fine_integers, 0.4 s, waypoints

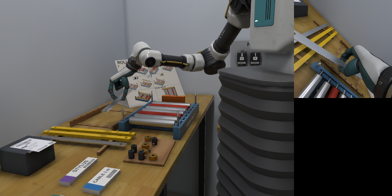R 444 -456 136, 2 -1 -100, 94 -34 2, 18, tips 15 31 124, 23 64 125, 7 64 125, -10 43 56, -22 42 51. Base. Camera 496 643 380, -15 -96 -22, -99 16 -4
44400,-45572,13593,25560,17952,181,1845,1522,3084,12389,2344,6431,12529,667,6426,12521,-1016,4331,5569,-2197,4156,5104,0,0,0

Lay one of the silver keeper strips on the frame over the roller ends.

44425,-45633,13586,25562,17946,156,364,1739,5280,11551,2155,5223,12120,563,5288,11984,-1029,4360,5547,-2127,4077,5167,-1,-50,-1587
